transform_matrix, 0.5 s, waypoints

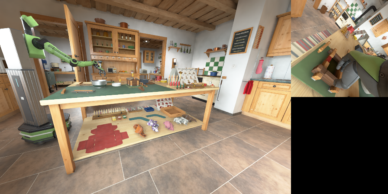R 540 -592 873, -20 -14 -97, 60 -80 -1, 32, tips 15 23 124, 24 70 125, 7 70 125, -10 40 66. Base. Camera -888 -1689 988, 93 23 -27, 25 -97 2
matrix: 0.777 0.596 -0.204 0.540 0.579 -0.803 -0.143 -0.592 -0.249 -0.007 -0.969 0.873; gripper: 0.032; thumb: 0.015 0.023 0.124; index: 0.024 0.070 0.125; middle: 0.007 0.070 0.125; ring: -0.010 0.040 0.066
base: 0.000 0.000 0.000

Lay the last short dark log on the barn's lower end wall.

matrix: 0.770 0.603 -0.208 0.542 0.585 -0.798 -0.147 -0.590 -0.255 -0.008 -0.967 0.885; gripper: 0.035; thumb: 0.015 0.019 0.124; index: 0.024 0.074 0.125; middle: 0.007 0.075 0.125
